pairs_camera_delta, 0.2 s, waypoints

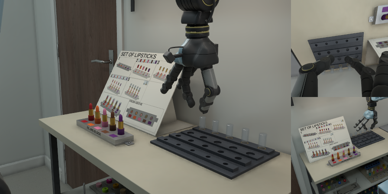R 142 14 776, 6 95 32, -47 -25 84, 30, tips 0 -28 176, 30 123 159, 0 26 178, -30 125 156. Camera 327, 0 -98 -21

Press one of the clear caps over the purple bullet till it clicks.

position x=+63 y=+8 z=+15 rotation rx=+0.5 ry=-13.4 rz=-4.4 grip=+1 thumb thumb_x=+0 thumb_y=+0 thumb_z=+0 index index_x=+0 index_y=+2 index_z=-2 middle middle_x=+0 middle_y=+0 middle_z=+0 ring ring_x=+0 ring_y=+0 ring_z=+0
